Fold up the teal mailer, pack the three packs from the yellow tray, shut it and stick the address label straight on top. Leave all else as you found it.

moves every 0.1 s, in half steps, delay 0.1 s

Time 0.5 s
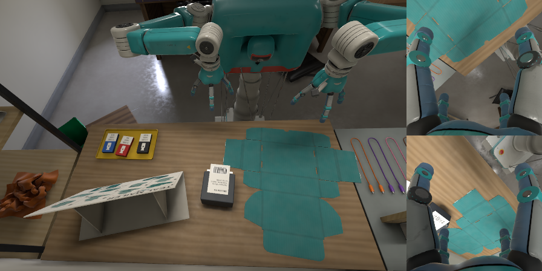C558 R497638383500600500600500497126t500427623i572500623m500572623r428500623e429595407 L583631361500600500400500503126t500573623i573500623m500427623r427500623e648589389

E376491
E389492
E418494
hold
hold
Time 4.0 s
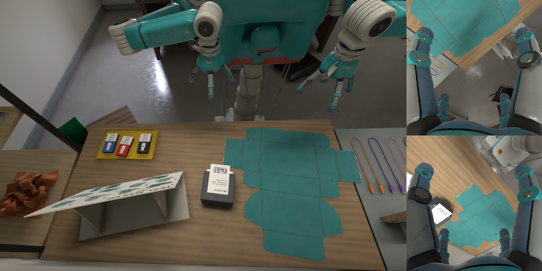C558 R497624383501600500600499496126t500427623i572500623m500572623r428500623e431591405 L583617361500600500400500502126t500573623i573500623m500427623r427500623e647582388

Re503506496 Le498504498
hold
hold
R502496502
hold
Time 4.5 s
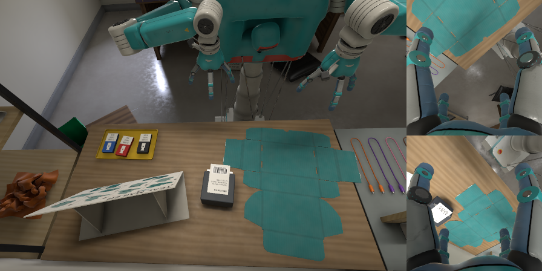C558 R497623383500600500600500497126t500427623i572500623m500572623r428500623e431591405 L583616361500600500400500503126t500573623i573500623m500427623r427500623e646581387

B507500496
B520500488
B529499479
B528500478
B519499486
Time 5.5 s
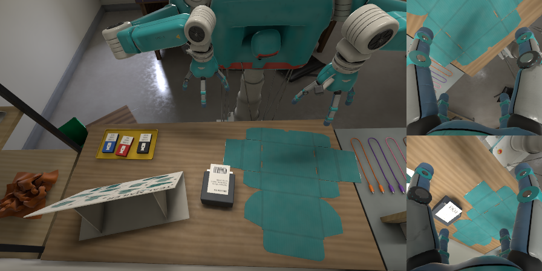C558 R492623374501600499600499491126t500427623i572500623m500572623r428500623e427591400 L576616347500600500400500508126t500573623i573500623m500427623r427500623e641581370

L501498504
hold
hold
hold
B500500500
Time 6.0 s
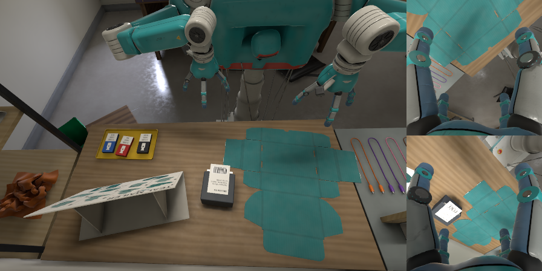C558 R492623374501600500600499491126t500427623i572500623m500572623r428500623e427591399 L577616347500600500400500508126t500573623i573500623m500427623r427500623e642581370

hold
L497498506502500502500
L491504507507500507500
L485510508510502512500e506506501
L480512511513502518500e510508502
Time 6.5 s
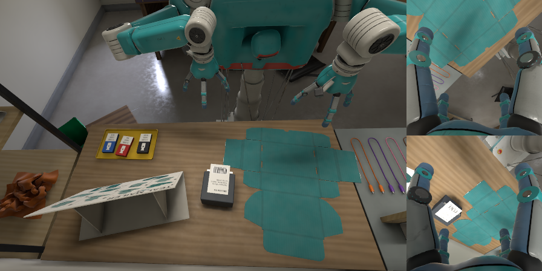C558 R492623374501600500600499491126t500427623i572500623m500572623r428500623e427591399 L575617348497600504400496508126t500573623i573500623m500427623r427500623e642582370

L475512514519500523500e508516499
L469512515522500528500e510522500
L463512515525498534500e510522500
L457510514528494539500e512528500
L454502509530490543500e516528502
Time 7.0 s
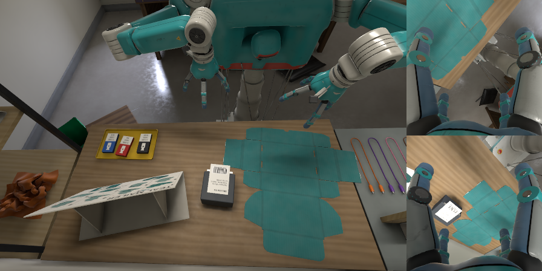C558 R492623374501600500600499491126t500427623i572500623m500572623r428500623e427591399 L566621352471593523405470504126t500573623i573500623m500427623r427500623e644586370

L451496502531486547500e516532502
Re500500500 L453490493532480552500e518536503
L455482479534472554500e519536505
L461478462536464556500e523538508
L471474439534456556500e525538510
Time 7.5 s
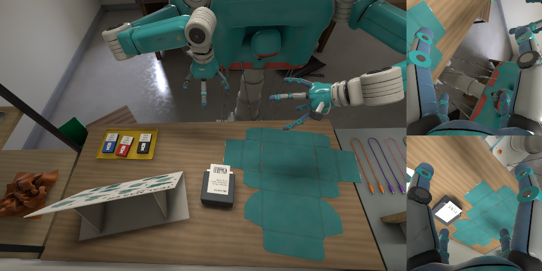C558 R492623374501600500600499491126t500427623i572500623m500572623r428500623e427591399 L552619349428560536431433473126t500573623i573500623m500427623r427500623e648595371

L485480417534448554500e524544512
L502488395535440550500e520548511
L524502372537430546500e522544514
L551524358539422538500e524544516
L580550351542416531500e527546520
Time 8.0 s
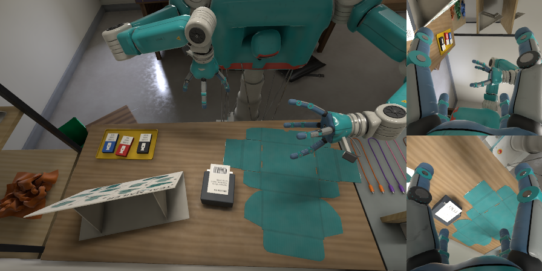C558 R492623374501600500600499491126t500427623i572500623m500572623r428500623e427591399 L552616320401511496495431428126t500573623i573500623m500427623r427500623e654606374

L606578353545414523500e525546522
L622600367548414516500e519544519
L620610393555418513500e514538516
L601608423563424514500
L570594452568432521500
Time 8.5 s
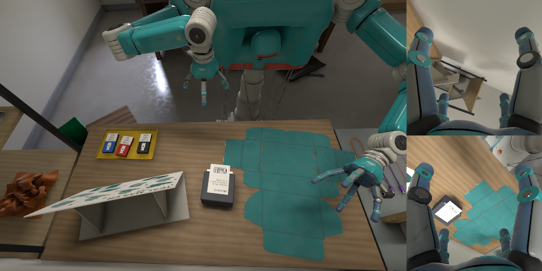C558 R492623374500600500600499491126t500427623i572500623m500572623r428500623e428591399 L583641283430514430564472429126t500573623i573500623m500427623r427500623e659617379

L538574476569438527500
L520560491566442529500
L520550499563444524500e476500488
L538548506562446516500e478494486
L559544511562448508500
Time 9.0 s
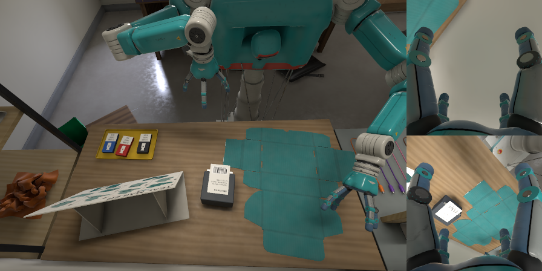C558 R492623374501600500600499491126t500427623i572500623m500572623r428500623e428591399 L594661278467551421594523475126t500573623i573500623m500427623r427500623e655620377

L570540521561450501500
L572532533561454499500
L564520546559462499500
L552510555557468501500
L539502559556472503500e493476495
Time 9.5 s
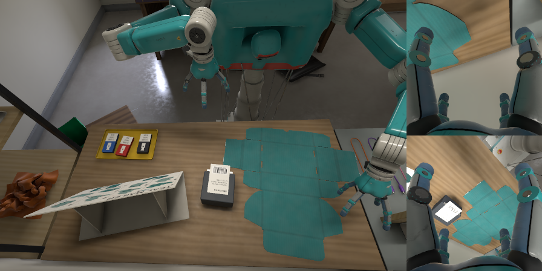C558 R492623374500600500600499491126t500427623i572500623m500572623r428500623e428591399 L612672287493588452592523530126t500573623i573500623m500427623r427500623e652615375

L527494561552478506500e492472489
L519484560547482507500
L513478559545486507500
L505474556541490508500
L500472549535494508500
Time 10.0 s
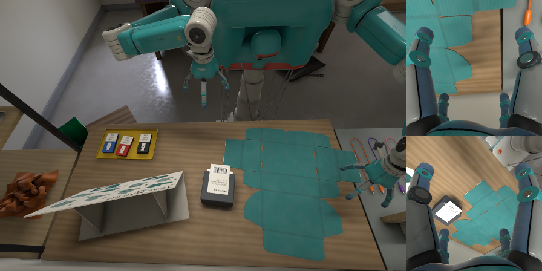C558 R492623374500600500600499491126t500427623i572500623m500572623r428500623e428591399 L618669304492600495584509554126t500573623i573500623m500427623r427500623e651609373

L500472540531496507500e492484497
L498474536525496508500e495484493
L500474528519496507500e499486496
L499478522515498506500
L499486516512500504500
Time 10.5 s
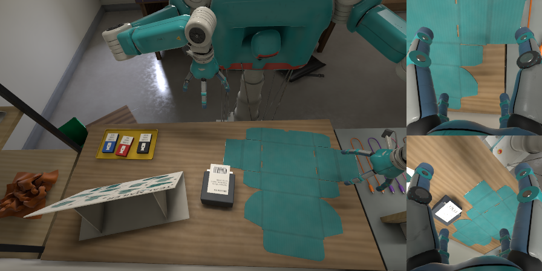C558 R492623374500600500600499491126t500427623i572500623m500572623r428500623e428591399 L618663314485597518581501559126t500573623i573500623m500427623r427500623e651606372

L498492510
L499494504502500500500
L502496502
hold
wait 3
L499496504
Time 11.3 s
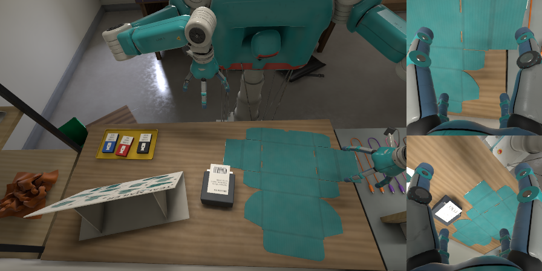C558 R492623374501600500600499491126t500427623i572500623m500572623r428500623e428591399 L618661316484596522581500559126t500573623i573500623m500427623r427500623e650605372

L499494504
hold
hold
R502500500 L500500502t500499500i499500500m500501500r501500500
R511510496500506500500e507492495 L502512502t500491500i491500500m500509500r509500500
R522524487502514498500e509490491 L502526502t500488500i488500500m500512500r512500500
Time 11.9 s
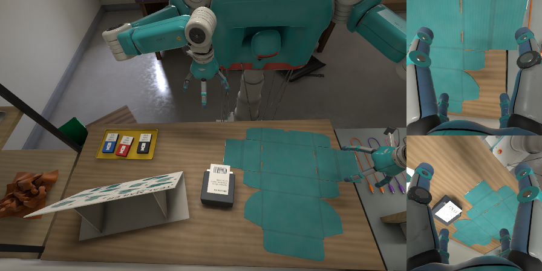C558 R492623374501600500600499491126t500427623i572500623m500572623r428500623e428591399 L617661316484596522581500559126t500572623i573500623m500427623r427500623e650605372

R532536479502520498500e523504479 L502534502t500489500i489500500m500511500r511500500
R539544474502522498500e533520471 L499534504t500492500i489500500m500511500r511500500
R543548472504524499500 L500532502t500494500i489500500m500511500r511500500
R545550471504526499500 L500532502t500495500i489500500m500511500r511500500
R545554471502526498500 L501532504t500495500i489500500m500511500r511500500
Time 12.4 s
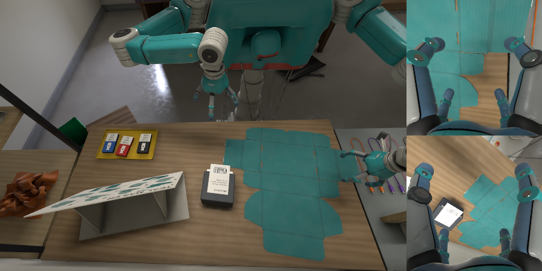C558 R501634367502600503596499474126t500427623i572500623m500572623r428500623e434594393 L618670316484596522581500559100t500557624i556500624m500444624r444500624e650610372

R545554471503526496500 L499532504t500494500i489500500m500511500r511500500
R545552471503526496500 L500532502t500492500i489500500m500511500r511500500
R545552471502528498500 L500532502t500492500i488500500m500512500r512500500
R545552469502528498500 L502532502t500491500i488500500m500512500r512500500
R545552471503526496500 L501532504t500492500i489500500m500511500r511500500
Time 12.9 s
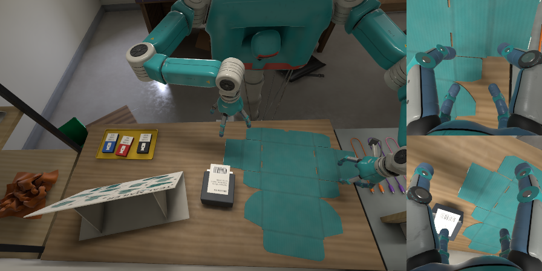C558 R514649359505600505587499450126t500427623i572500623m500572623r428500623e445603386 L618680317484596522581500559074t500548624i540500624m500460624r460500624e648615372

R545552471503526496500 L499532504t500489500i494500500m500506500r506500500
R545552471504526499500 L500532502t500488500i496500500m500504500r504500500
R543548472502526498500 L500532502t500496499i493500498m500507498r507500498
R539544474502526498500 L502532502t500489496i482500493m500518493r518500493
R532540479503526496500 L500526502t500496499i496500499m500504499r504500499
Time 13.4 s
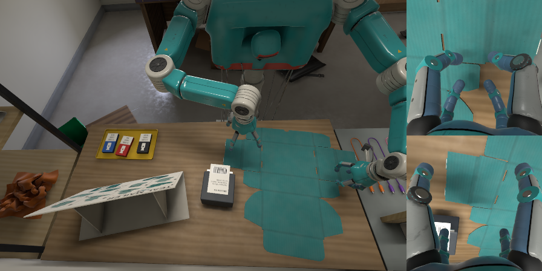C558 R526664350508599508572499430126t500427623i572500623m500572623r428500623e458612382 L618690317484596522581500559049t500533624i529500623m500471623r471500623e645620373

R529538480503524496500 L500520502t500489498i491500497m500509497r509500497
R526544476500516498500 L500516502t500501502i510500503m500490503r490500503
R525554471500506500500 L500512502
R518564473 L502510502
R514566476 L500508502
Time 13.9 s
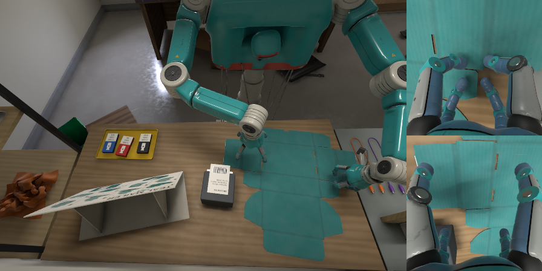C558 R534677343511599508559500419126t500427623i572500623m500572623r428500623e469619381 L618696317484596522581500559039t500527623i525500622m500475622r475500622e642623373

R507560481 L500508502
R504550486 L500506502
R503538492 L500506502r499500501
R502528498 L499508504
R500522500 L499510504r497500502
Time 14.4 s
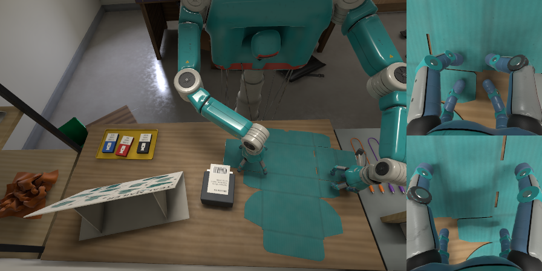C558 R536692338511599509559500419126t500427623i572500623m500572623r428500623e478626382 L618698317484596522581500559045t500529623i529500623m500471623r473500622e640624373

R500516500 L497512506
R500508500 Lr495500503
Lr493500504
hold
Lr492500504
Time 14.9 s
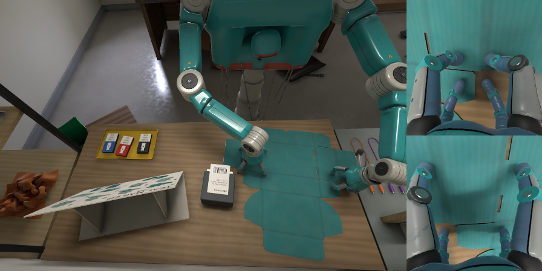C558 R536696338511599508559500419126t500427623i572500623m500572623r427500623e479628383 L618698316484596521581500559045t500529623i529500623m500471623r474500621e640624372

Lr491500504
R500498502 L494502511r490500505
R499498506 L492496515r489500505
R500498510 L489496519r490500504
R499498516 L486500524e523496510
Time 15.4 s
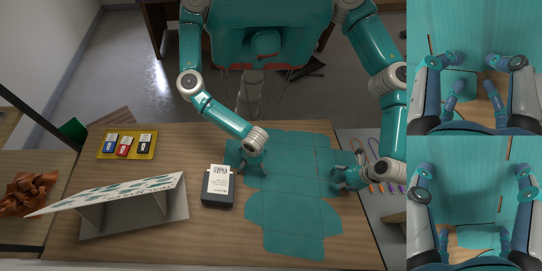C558 R536696339511599508559500419126t500427623i572500623m500572623r427500623e478628383 L617697317484596521581500559045t500529623i529500623m500471623r471500624e642624373

R491498529500498498500 L483504542502498502500
R483498542500494498500r502500501 L483506560502496500500r499500501
R481498546500494500500 L485506569504494501500r501500500
R481498544502494500500 L485508569504492503500r502500500
R479498541502492500500 L483508568504492503500r504500499
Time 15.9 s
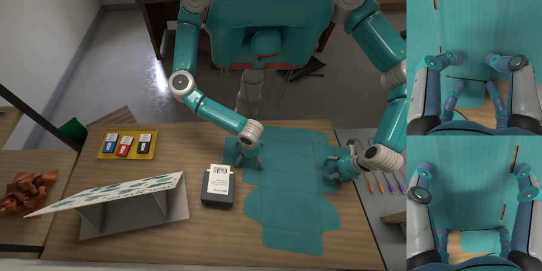C558 R533696347511599508562499421126t500427623i572500623m500572623r426500623e470629384 L613696328484597520579500561045t500529623i529500623m500471623r464500625e654623378

R477498543502492500500r502500501 L483506572504492501500r504500499
R477498543500494500500 L483504570504492501500r504500500
R480498539500494498500r502500501 L484504566504492503500r503500500
R483498534502494498500r503500501 L485502556504494503500r503500500e524498516
R485498528502494500500 L488502549504496501500
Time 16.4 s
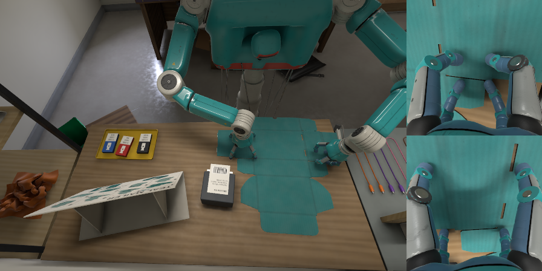C558 R528696357510599509567499425126t500427623i572500623m500572623r427500623e459630387 L609697344482597519575501567045t500529623i529500623m500471623r470500624e665623384

R491498521 L490502535502496500500
R496498515500498500500 L494502525
hold
Rr501500500
hold
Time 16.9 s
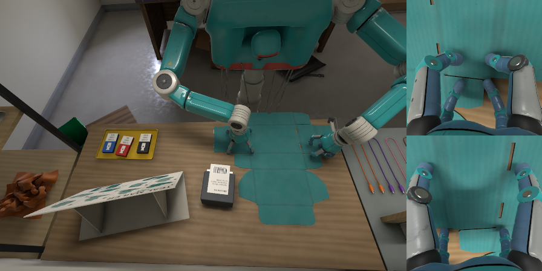C558 R525696362510599509569500428126t500427623i572500623m500572623r428500623e456631388 L606697351482596519573500569045t500529623i529500623m500471623r472500623e668623386

R500498500 Lr499500500
hold
hold
R500488500 L503466480r498500501
R504476501r500500501 L503436452500500500500
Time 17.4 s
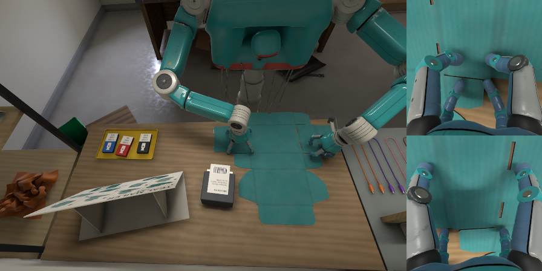C558 R525696362510599509569500428126t500427623i572500623m500572623r428500623e456631388 L606697352481596519573500569045t500529623i529500623m500471623r472500623e668623386

R525478506493500505500r499500500 L502448421494506499500r499500500
R548490514488500512500 L500484407488512498500
R560500517488500514500 L502500399486514498500
R556508515490502513500e563498486 L500504397486512498500
R535518510 L497512400486512498500
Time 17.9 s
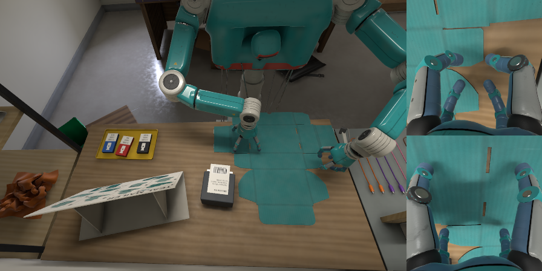C558 R534693364503600503569500428126t500427623i572500623m500572623r428500623e464629385 L607689330483598515577504563045t500529623i529500623m500471623r470500623e658620379

R512522504498500502500 L497524413488510498500
R500522502 L498532445492506499500
R500518502 L500530476
L503526494
L502522500
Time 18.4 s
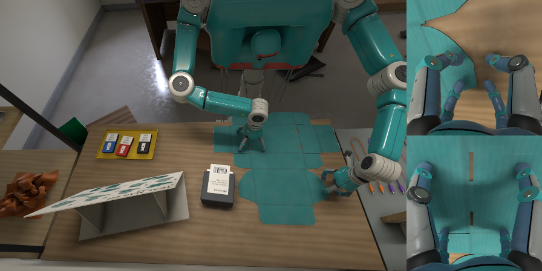C558 R538698365500600500568500427126t500427623i573500623m500573623r427500623e470631385 L607696312485599509582507557045t500529623i529500623m500471623r470500623e639623372

R500510502 L500512500
hold
hold
R500512502 L489500504r498500502
R500516502 L479498507
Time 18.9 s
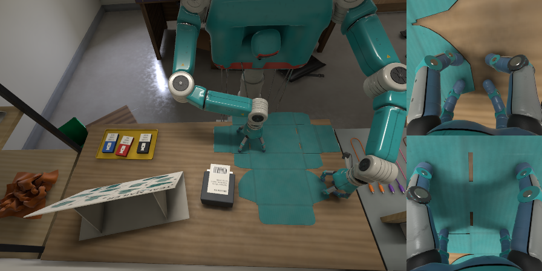C558 R538698365500600499569499427126t500427623i573500623m500573623r427500623e470631385 L607698311486599508582508557045t500529623i529500623m500471623r472500622e638624372

L477498505
Rt500502500 L481500503
Rt500502501 L486500502
L488500502
Rr502500500
